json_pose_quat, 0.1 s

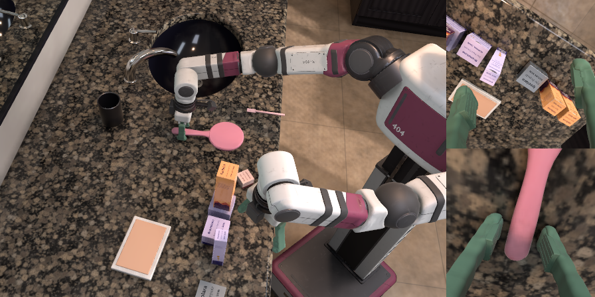R 388 -554 16, 3 -3 -100, 71 70 0, 40. L 522 -69 279, 0 0 -100, 0 100 0, 100. Camera 902 185 1148, -41 -43 -80, -79 61 7
{"right": {"position": [0.388, -0.554, 0.016], "rotation": [0.019, 0.384, 0.923, -0.008], "gripper": 0.040}, "left": {"position": [0.522, -0.069, 0.279], "rotation": [0.001, 0.001, -1.000, 0.001], "gripper": 0.100}}

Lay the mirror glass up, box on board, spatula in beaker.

{"right": {"position": [0.387, -0.555, 0.013], "gripper": 0.022}, "left": {"position": [0.523, -0.071, 0.279]}}
